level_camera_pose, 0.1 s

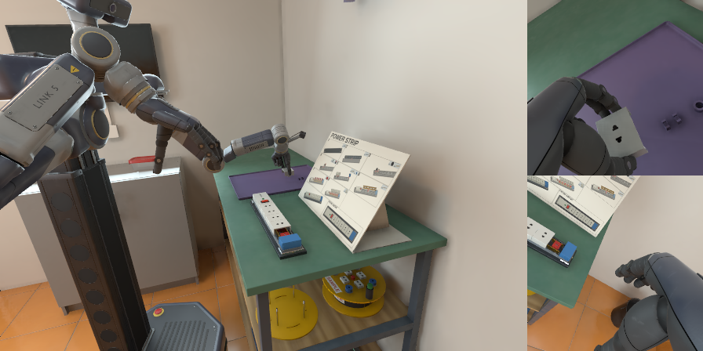R -165 141 503, 0 100 0, 98 0 18, 96, tips 15 -12 123, 21 106 124, 4 106 125, -13 107 122, -28 104 102. L 91 390 1187, 20 98 4, 20 0 -98, 50, tips 15 -14 124, 24 -79 125, 6 -79 125, -9 -40 58, -21 -40 53. Base. Camera 454, -2 33 95, 100 6 0
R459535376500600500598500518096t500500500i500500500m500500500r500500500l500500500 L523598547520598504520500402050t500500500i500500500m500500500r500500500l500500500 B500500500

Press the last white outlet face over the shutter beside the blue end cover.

L523598547520598504520500402035t503458487i498523495m499522493l500499498
